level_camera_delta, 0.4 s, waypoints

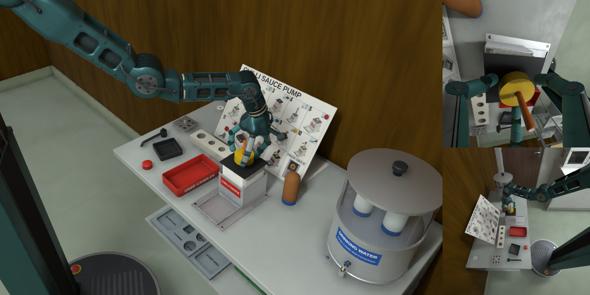R 75 737 887, -25 96 -10, -90 -27 -36, 69, tips 0 -43 152, 37 21 152, -37 21 152. Base. Camera 907, 0 62 78, 100 -1 0

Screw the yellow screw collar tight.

R499498499500445500502t500499500i501500500m500500500 B500500500
